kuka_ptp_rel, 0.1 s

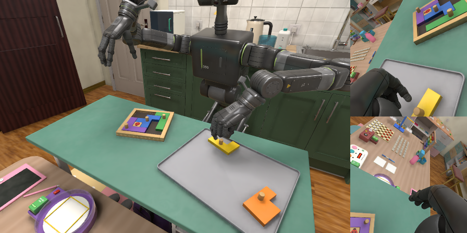R joints 115 24 -66 80 -113 100 -130, 603 -104 283, 0 0 -100, 100 0 0, 96, tips 15 -12 123, 21 106 124, 4 106 125, -13 107 122, -28 104 102. L joints 109 72 -98 113 92 -52 0, 497 270 54, 0 0 -100, -76 65 0, 17, tips 15 -24 124, 15 -70 125, 6 -43 74, -10 -40 66, -21 -39 59. Torso joints 169. Camera 1000 467 460, -65 -54 -53, -63 77 0

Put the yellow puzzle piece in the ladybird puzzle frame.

L: PTP_REL {A1 -0.74, A2 -0.01, A3 -0.31, A4 0.19, A5 -0.75, A6 0.86, A7 0.24}
L: GRIP(12.7)
L: SET_thumb({thumb_x 0.1, thumb_y -4.9, thumb_z 0.0})
L: SET_index({index_x 0.1, index_y 4.3, index_z 0.1})
